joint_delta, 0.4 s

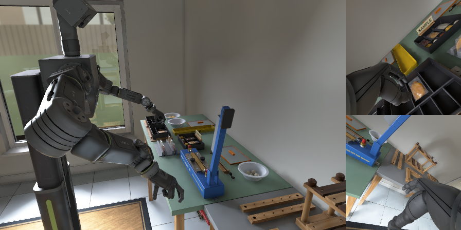R joints 17 87 -66 131 6 -55 100, 344 -358 143, 0 0 -100, 94 -34 0, 74, tips 13 -4 105, 20 83 106, 6 83 105, -9 34 55, -18 33 50. L joints 12 64 -32 72 73 -29 -5, 485 508 85, 1 0 -100, -100 -1 -1, 22, tips 12 -22 104, 20 -56 105, 5 -57 105, -8 -34 55, -18 -33 50. Torso joints 864. Base. Camera 218 -972 652, 23 92 -32, 97 -25 -2

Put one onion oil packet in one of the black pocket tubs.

R500500500500500500500499t500500500i500500500m500500500r500500499l500500500 L544405486376524536389499t500500500i500500500m500500500r500500500l500500500 B500500500
